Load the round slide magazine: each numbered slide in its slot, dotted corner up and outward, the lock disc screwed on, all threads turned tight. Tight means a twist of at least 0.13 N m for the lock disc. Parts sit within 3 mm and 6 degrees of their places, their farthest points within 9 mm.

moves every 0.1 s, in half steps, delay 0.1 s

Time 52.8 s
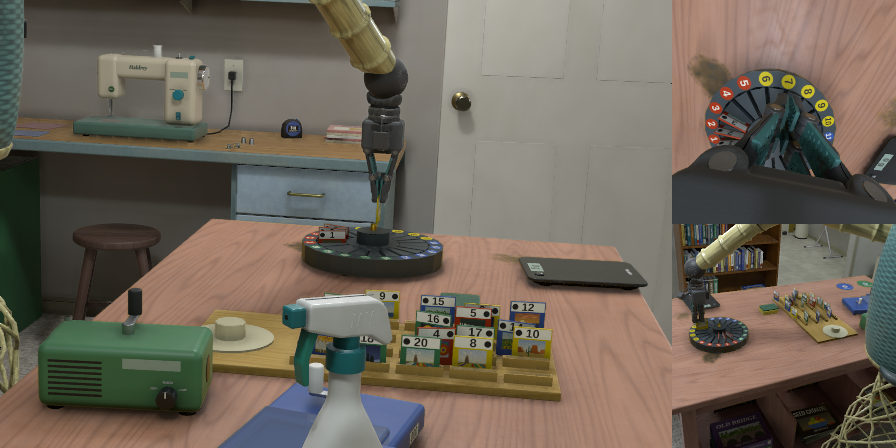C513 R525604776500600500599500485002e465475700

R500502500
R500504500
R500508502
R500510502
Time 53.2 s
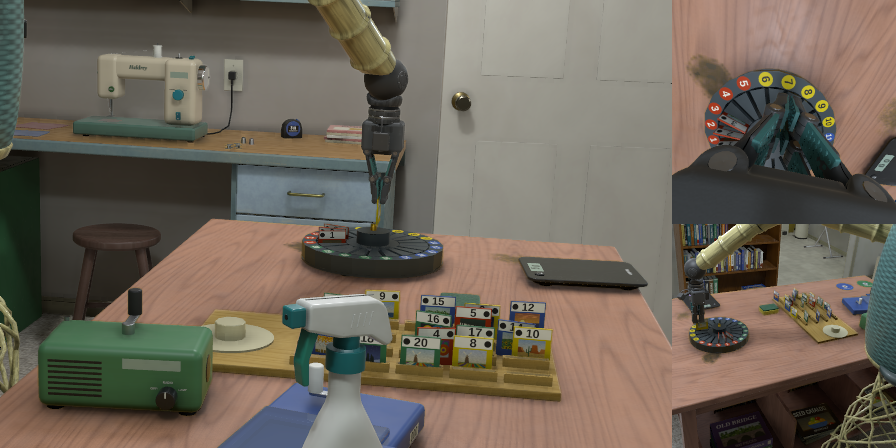C513 R525605776500600500599500485002e465476700

R500510502
R500510502
R500510500
R498512500
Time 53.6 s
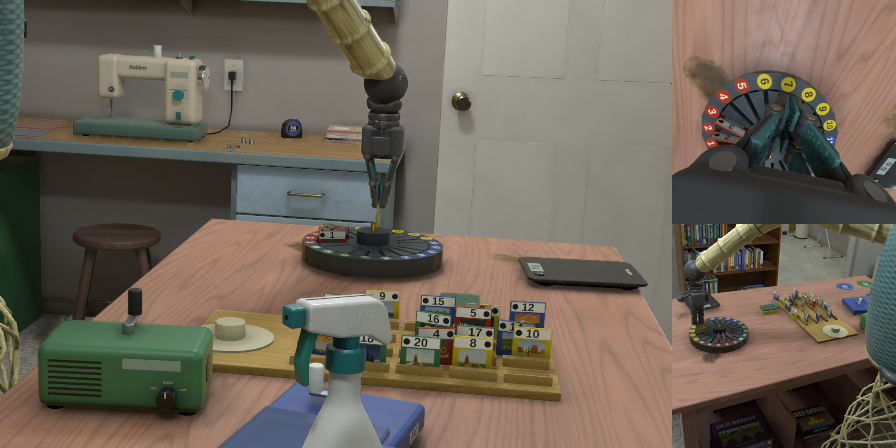C513 R525607777500600500599500485002e465478701

R498512500
R500512502
R500510502
R500510500
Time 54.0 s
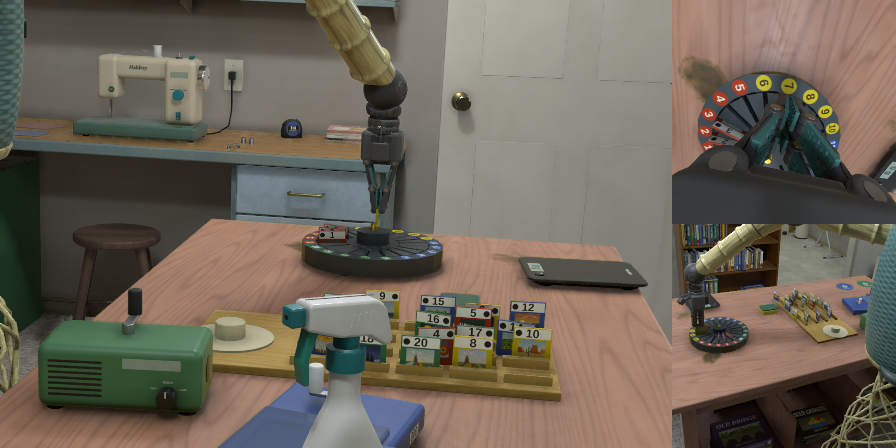C513 R525610777500600500599500485002e465480701

R500510500
R500510500
R500510500
R500510500
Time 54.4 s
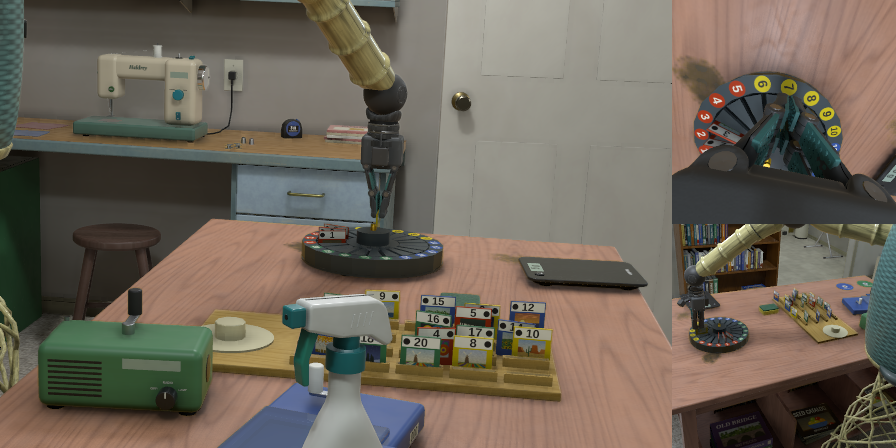C513 R525612777500600500599500485002e465482701

R498512500
R498512500
R500510500
R500510500
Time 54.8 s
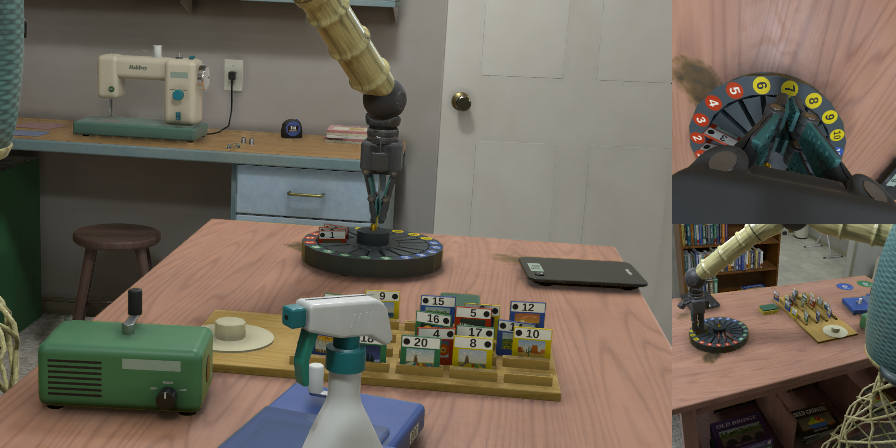C513 R525615777500600500599500485002e466484701

R500510500
R500510500
R500510500
R500510500
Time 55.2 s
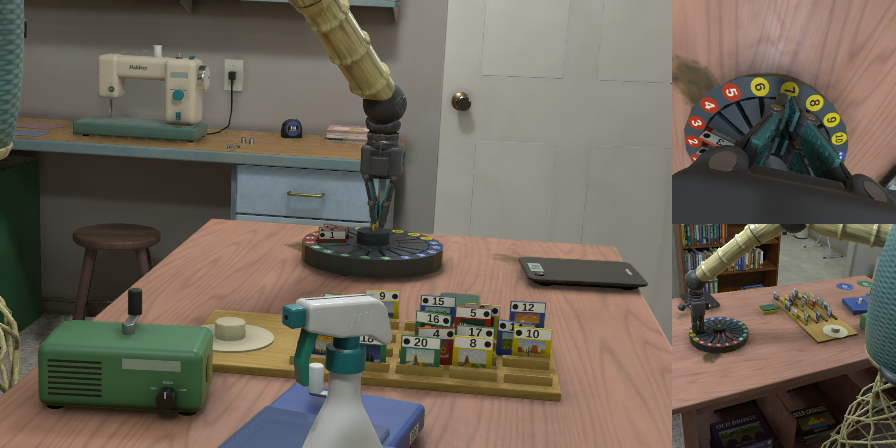C513 R525617777500600500599500485002e466487702

R500506500
hold
R498506500500500500500
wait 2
R500500500
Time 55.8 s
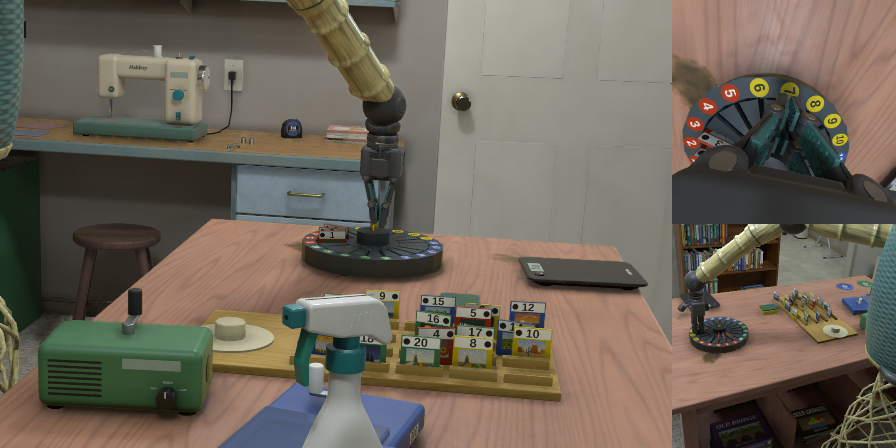C513 R525617777500600500599500485002e465487702

hold
hold
hold
R500500500500500500510
R500500500500500500503
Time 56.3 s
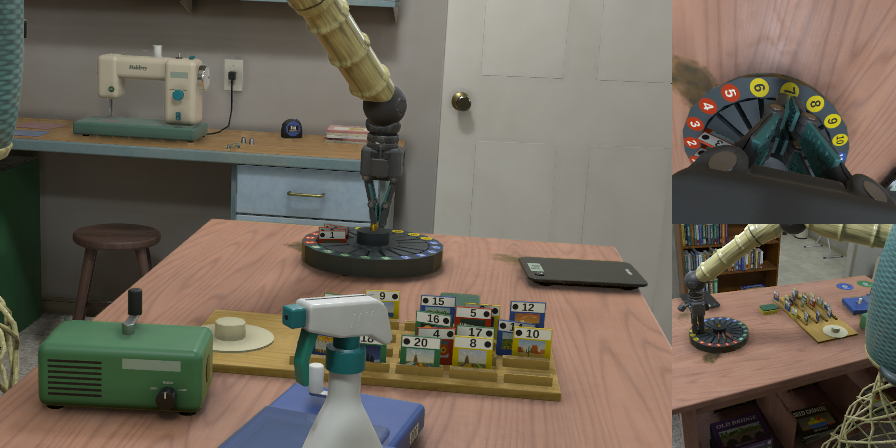C513 R525617777500600500599500485003e466487702

R500496500
R500484500
R501468492500502500500
R503450470500506500500
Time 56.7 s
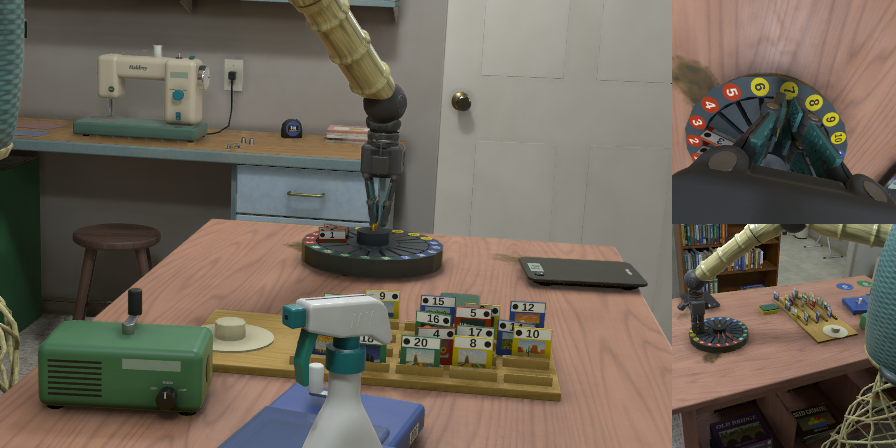C513 R525614776500600500599500485008e466484701

R510440441500512500500
R517450408500520500500
R524468382500526500500
R523482374500530502500
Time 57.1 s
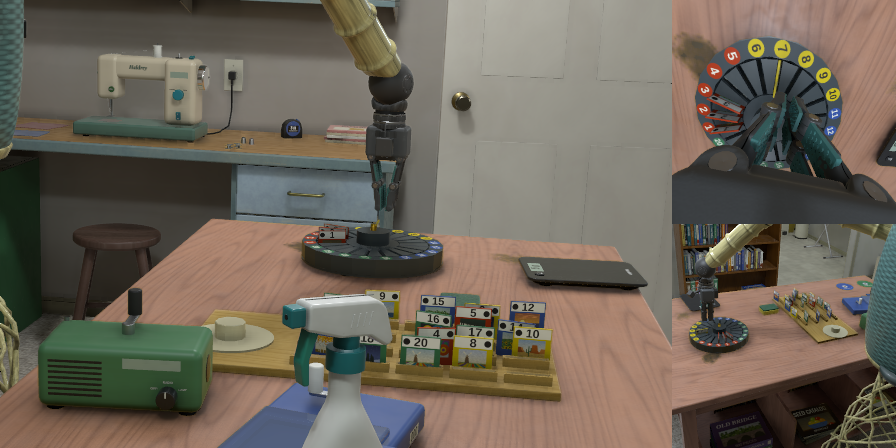C513 R529604758501600500596499471008e469465692

R523490372500532502500
R523494372500530502500
R525498370498530500500
R525500370498530500500
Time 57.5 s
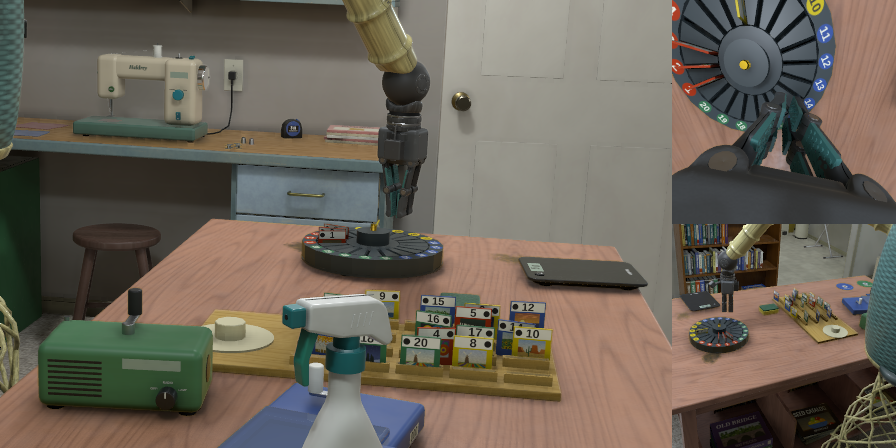C513 R534602729501600500586500449008e474454678

R525500374500530502500
R523500372500530502500
R523498374498530500500
R523500374498530500500
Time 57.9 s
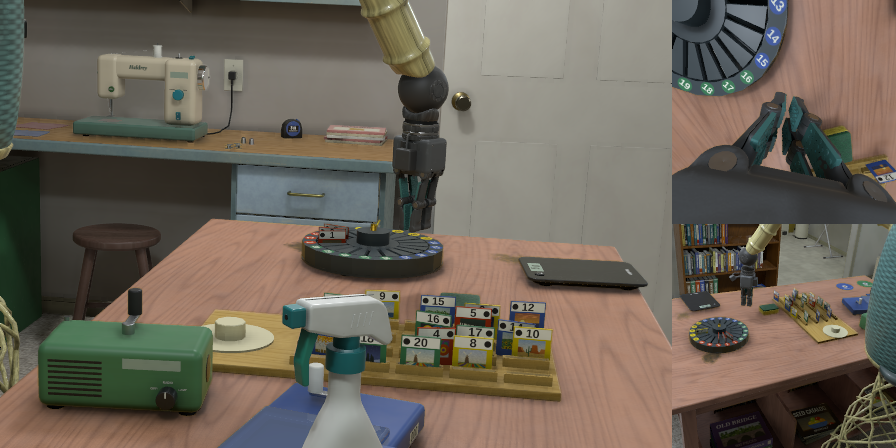C513 R539602701500600500572500431008e479448664

R523500372498530500500
R525500372500530500500
R524500370500532502500
R523500372500530500500
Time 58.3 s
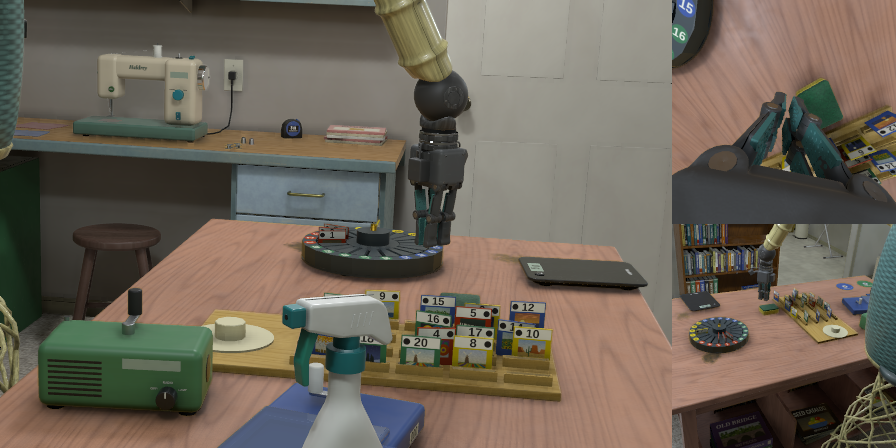C513 R545603673500600501554501416008e483445648

R523498374498530500500
R523498376498530500500
R525498372498530500500
R523500372500530500500
